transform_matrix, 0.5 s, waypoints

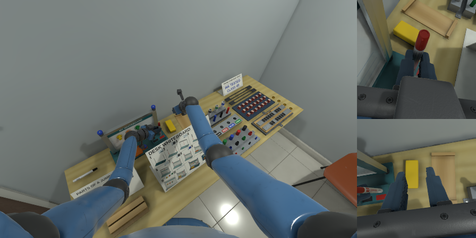R 757 10 233, 53 33 -78, 57 -82 4, 33. L 675 132 133, 63 -52 -57, -64 -77 0, 13. Base. Head 0 52. Camera 106 0 958, 62 0 -78, 0 -100 0
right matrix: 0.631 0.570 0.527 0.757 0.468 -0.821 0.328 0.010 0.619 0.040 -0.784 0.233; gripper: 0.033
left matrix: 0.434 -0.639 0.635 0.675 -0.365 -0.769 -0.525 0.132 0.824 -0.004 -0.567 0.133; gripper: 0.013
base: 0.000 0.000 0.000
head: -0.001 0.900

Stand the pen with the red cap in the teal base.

left matrix: 0.434 -0.639 0.635 0.675 -0.365 -0.769 -0.525 0.132 0.823 -0.004 -0.568 0.121; gripper: 0.009
head: 0.000 0.902
